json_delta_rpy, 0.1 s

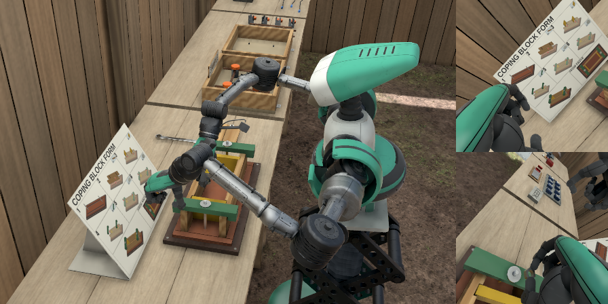R 440 160 199, 0 -1 -100, 15 99 -1, 5, tips 18 32 106, 19 60 109, 6 45 62, -10 43 56, -22 42 51. L 498 371 275, 0 0 -100, -97 25 0, 25, tips 16 -19 106, 17 -75 108, 6 -43 74, -9 -40 66, -21 -39 59. Base. Camera 156 1352 1148, 15 -81 -56, -98 -20 3

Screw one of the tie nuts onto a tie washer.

{"right": {"position": {"x": -0.1, "y": 2.0, "z": -8.9}, "rotation": {"roll": 0.1, "pitch": 0.0, "yaw": 1.0}, "grip": 0.00}}
